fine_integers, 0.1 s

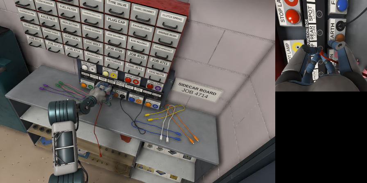R 841 99 841, 97 -15 -18, -2 71 -71, 6, tips 0 -13 157, 44 0 165, 0 12 156, -21 0 158. Base. Camera 87 -231 1644, 70 12 -70, 31 -94 14
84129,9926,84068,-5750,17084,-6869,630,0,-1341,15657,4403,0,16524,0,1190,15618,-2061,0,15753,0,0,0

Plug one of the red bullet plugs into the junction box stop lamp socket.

84121,9904,84085,-5751,17085,-6870,0,0,1458,13833,4364,0,16520,0,-2923,12062,-2071,0,15755,0,0,0
